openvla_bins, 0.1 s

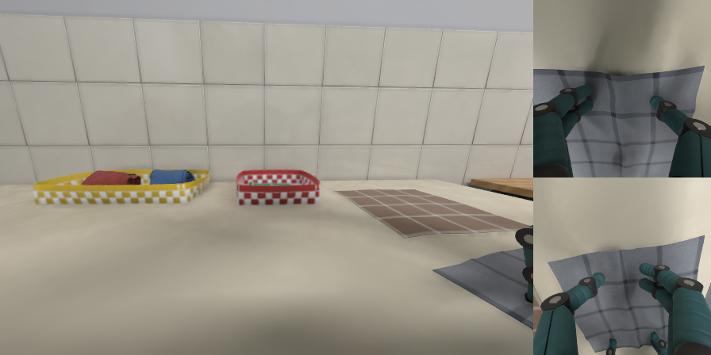R 440 86 141, 2 98 19, 7 19 -98, 46, tips 0 -32 146, 12 31 147, -12 31 146. L 260 115 116, 0 98 21, -12 -21 97, 78, tips 0 47 145, 12 -49 146, -12 -48 146. Base. Head -3 12. Camera 933, 0 -98 -21

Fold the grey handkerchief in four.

128 128 128 128 128 128 93 128 128 128 128 128 128 128 128 128 128 128 128 128 128 128 165 128 128 128 128 128 128 128 128 128 128 128 128 128 128
